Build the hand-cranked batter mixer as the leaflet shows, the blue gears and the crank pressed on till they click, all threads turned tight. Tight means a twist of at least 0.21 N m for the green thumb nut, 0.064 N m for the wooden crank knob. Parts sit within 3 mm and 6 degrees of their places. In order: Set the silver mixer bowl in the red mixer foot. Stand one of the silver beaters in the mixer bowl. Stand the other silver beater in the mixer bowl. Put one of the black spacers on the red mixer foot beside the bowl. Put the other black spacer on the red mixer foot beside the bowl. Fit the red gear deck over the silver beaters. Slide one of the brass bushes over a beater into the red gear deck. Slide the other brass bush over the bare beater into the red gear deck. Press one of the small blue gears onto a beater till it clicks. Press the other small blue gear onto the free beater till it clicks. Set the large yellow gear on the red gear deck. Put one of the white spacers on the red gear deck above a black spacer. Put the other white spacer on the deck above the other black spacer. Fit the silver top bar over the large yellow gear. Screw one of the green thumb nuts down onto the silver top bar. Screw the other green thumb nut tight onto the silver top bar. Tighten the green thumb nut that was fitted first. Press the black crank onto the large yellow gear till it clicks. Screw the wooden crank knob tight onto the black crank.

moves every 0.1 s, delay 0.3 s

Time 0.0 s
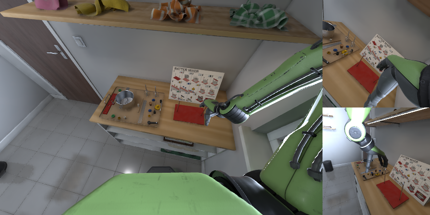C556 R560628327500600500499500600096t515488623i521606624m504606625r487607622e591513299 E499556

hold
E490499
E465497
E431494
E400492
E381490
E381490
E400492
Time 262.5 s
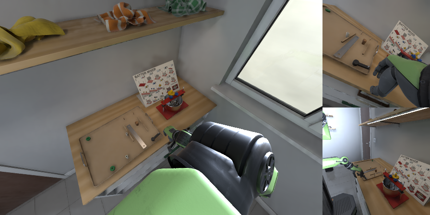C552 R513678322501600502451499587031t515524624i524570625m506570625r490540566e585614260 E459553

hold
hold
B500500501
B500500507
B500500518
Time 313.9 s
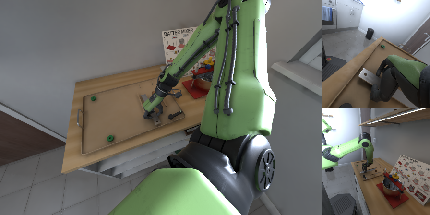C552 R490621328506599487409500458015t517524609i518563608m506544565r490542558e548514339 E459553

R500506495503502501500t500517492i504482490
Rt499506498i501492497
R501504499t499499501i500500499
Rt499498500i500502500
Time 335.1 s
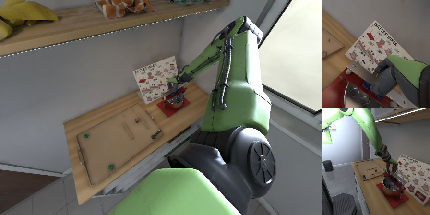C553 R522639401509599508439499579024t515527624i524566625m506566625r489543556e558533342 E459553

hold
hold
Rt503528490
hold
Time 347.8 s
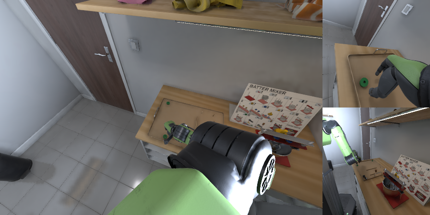C552 R512669327500600500464500593026t515518624i515575625m507543574r490540566e585615265 E459553

R501500499
hold
hold
hold
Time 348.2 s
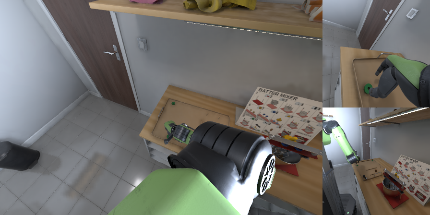C552 R512669327500600500464500593026t515518624i515575625m507543574r490540566e585614266 E459553

R503506496500498500500
R505513492500495500500
R505518493500495500500
R502519496500497500500
R500517499500498500500
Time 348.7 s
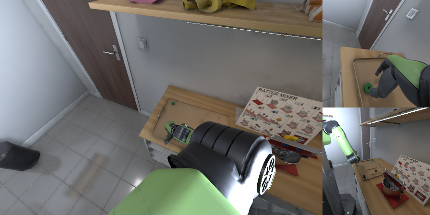C552 R512669327500600500463500593026t515518624i515575625m507543574r490540566e585614265 E459553

R499513500
R499507500
R500503500
hold
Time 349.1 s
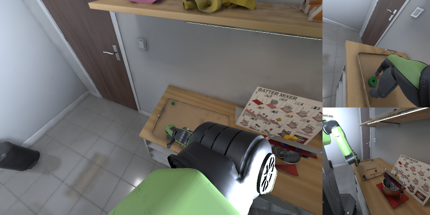C552 R514677325500600500458500591026t515518624i515575625m507543574r490540566e585614262 E459553

Rt500504500i500497500
Rt500505500i500496500
hold
Rt500504500i500496500
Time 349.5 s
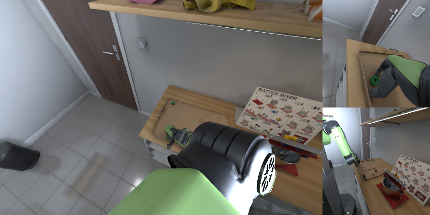C552 R514679325500600500457500590026t515518624i515575625m507543574r490540566e584615261 E459553

Rt500503500i500496500
Rt500503500i500496500
Rt500503500i500496500
Rt500503500i500496500
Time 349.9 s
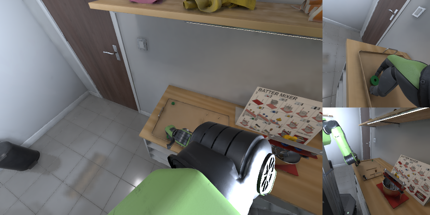C552 R514679325500600500457500590018t515524624i516571625m507543574r490540566e584615261 E459553

Rt500504500i500496500
Rt500502499i500498499
Rt500507498i500493498m500500498r500500498
Rt501512497i502488497m500500497r500500497
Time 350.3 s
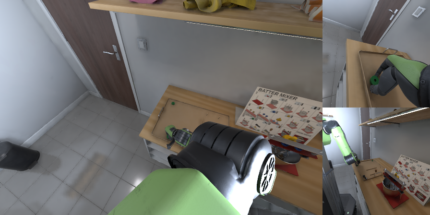C552 R514679325500600500457500590014t515526624i516567626m507543574r490540566e584615261 E459553

Rt501513497i502487497m500500497r500500497
Rt501513497m500500497r500500497
Ri501487496m500500497r500500497
Rm500500497r500500497
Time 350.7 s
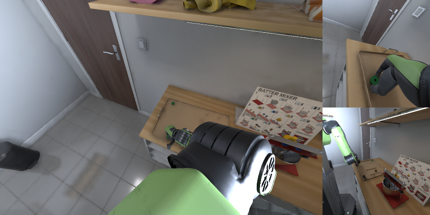C552 R514679325500600500457500590012t515528624i516566625m507543572r490540564e584615261 E459553

Rt501513497m500500497r500500497
R500498500
R502491502502498501500m500500497r500501497
R505485504503496501500
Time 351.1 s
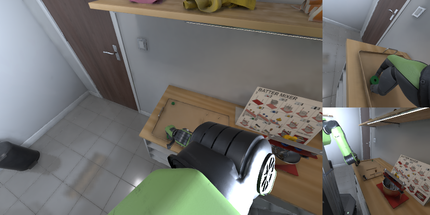C552 R514679325500600500457500590012t515528624i515565625m507543568r490540560e584615261 E459553

R510485506505491501500m500500497
R514489508506487501500m500501498r500501499
R516491509506484501500
R516494510505483500500
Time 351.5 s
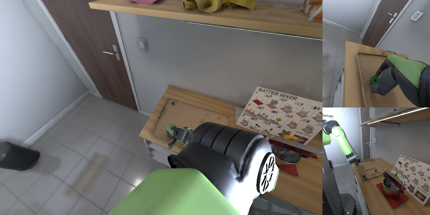C552 R515675326499600503454497589012t515528624i515565625m507543565r490541557e587612264 E459553

R515495509503482500500t500514496m500501499r500501499
R513497508502482500500
R512497507501482499500
R512498506500482499500
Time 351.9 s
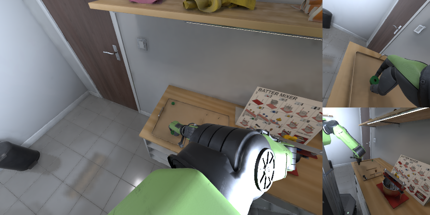C552 R521672330497599510435490575012t515528624i515565625m507544563r490542556e599597276 E459553

R512498506499482499500
R511499506498482500500
R511498505498482500500
R511498504497482500500
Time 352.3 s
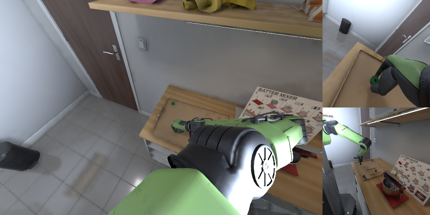C552 R526670333495599510418490556012t515528624i515565625m507545563r490543555e603582292 E459553

R511497504497482500500
R512497504496483500500
R512496503495483500500
R512495503495484501500
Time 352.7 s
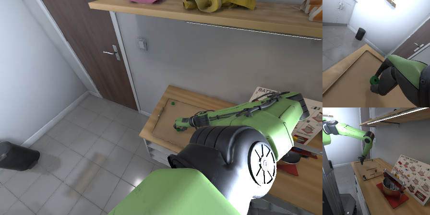C552 R531670335493600505406492534012t515528624i515566625m507545563r490543555e601570305 E459553

R511494502495486501500
R510494501495489501500
R509495500495491502500
R507495500496494502500
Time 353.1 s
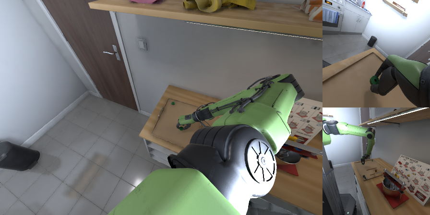C552 R536668336492600497401492512012t515528624i515566625m507545563r490543555e596561316 E459553

R505495500496496502500
R503496499496498502500
R502497499
hold
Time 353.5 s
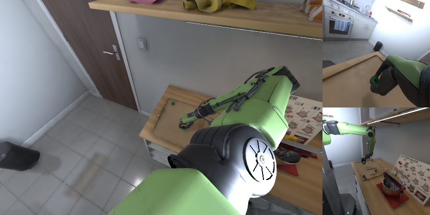C552 R539666336490599490401490501012t515528624i515566625m507545563r490543555e592557320 E459553

R500500500
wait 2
B500500494
B500500483
B500500469
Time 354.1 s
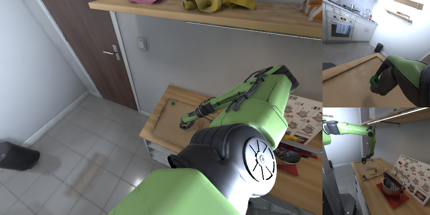C552 R540665335489598487401488500012t515528624i515566625m507545563r490543555e592557321 E459553

B500500456
R501500499 B500500444
B500500435
R501500499 B500500428
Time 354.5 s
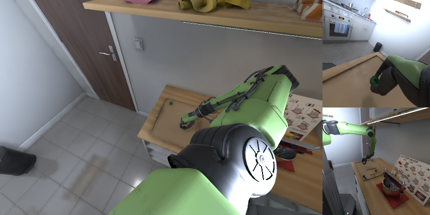C553 R540665335489598487401489500012t515528624i515566625m507545563r490543555e592557321 E459553

B500500423
B500500419
R500500500 B500500417
B500500418
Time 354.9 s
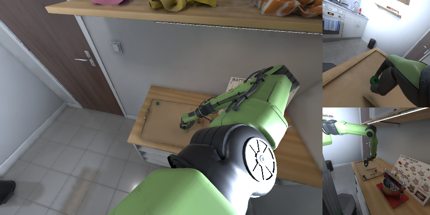C552 R540665335488598487401488500012t515528624i515566625m507545563r490543555e592557321 E459553

B500500422
B500500428
B500500434
B500500443
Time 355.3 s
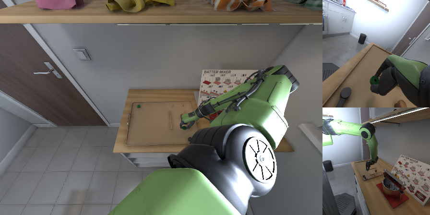C552 R540665335488598487401488500012t515528624i515566625m507545563r490543555e592557321 E459553

B500500455
B500500468
R498499500 B500500480
hold
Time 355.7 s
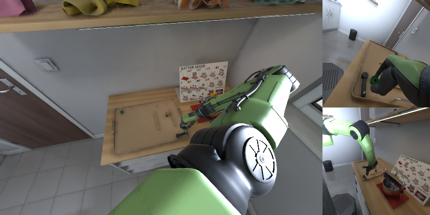C552 R540665335488598487401488500012t515528624i515566625m507545563r490543555e592557321 E459553

hold
hold
hold
hold
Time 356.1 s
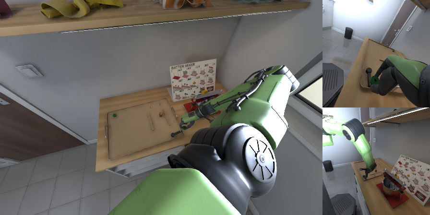C552 R540665335488598487401488500012t515528624i515566625m507545563r490543555e592557321 E459553

R500493504499496502500
R501486509497491503500
R503479515495488504500
R506475518494488505500
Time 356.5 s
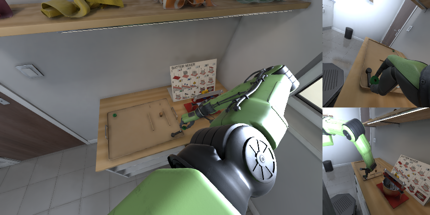C552 R540665335488598487401488500012t515528624i515566625m507545563r490543555e592557321 E459553

R511472523494490505500
R517470526494493503500
R524470531495497502500
R528470534496501501500
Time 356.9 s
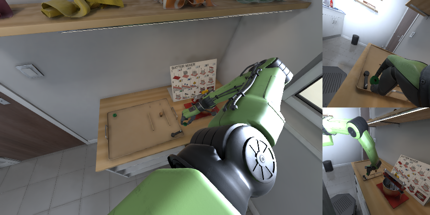C552 R541658340485597479403482487012t515528624i515566625m507545563r490543555e587553326 E459553

R532471535498505499500
R534473535500507497500
R536476534501510496500
R537477533502512495500
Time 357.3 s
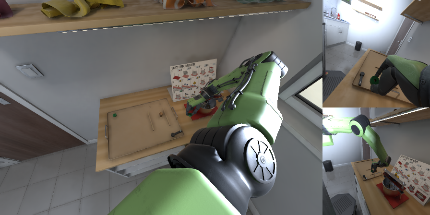C552 R550645352483594472404478483012t515528624i515566625m507545563r490543555e583551329 E459553

R538479532503514493500
R538481531504516492500
R536483529504517492500
R534485526504517493500
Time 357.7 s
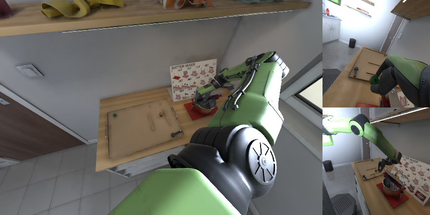C552 R564635367484595475402482495012t515528624i515566625m507545563r490543555e584551329 E459553

R532487524504517493500
R531489522504517493500
R530490520504518494500
R529491519504518494500
